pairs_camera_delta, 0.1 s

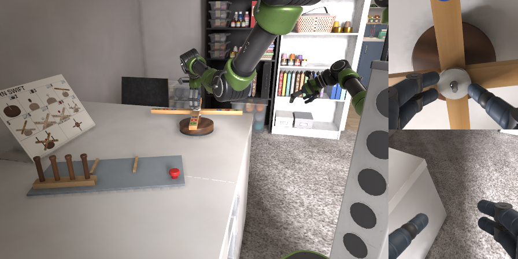R 503 -141 1319, -17 40 90, 97 -10 22, 59, tips 0 -39 145, 12 37 146, -12 37 146. L 9 -117 1322, 2 93 37, 28 -36 89, 35, tips 0 27 146, 12 -26 146, -12 -26 146. Base. Camera 511, -1 -93 -37

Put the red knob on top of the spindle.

R: position x=+0 y=+0 z=+0 rotation rx=+0.0 ry=+0.0 rz=+0.0 grip=+1 thumb thumb_x=+0 thumb_y=+0 thumb_z=+0 index index_x=+0 index_y=+0 index_z=+0 middle middle_x=+0 middle_y=+0 middle_z=+0 | L: position x=+0 y=-11 z=-5 grip=-1 thumb thumb_x=+0 thumb_y=+0 thumb_z=+0 index index_x=+0 index_y=-1 index_z=+0 middle middle_x=+0 middle_y=+0 middle_z=+0 | base forward=+0 left=+0 turn_left=+0.0
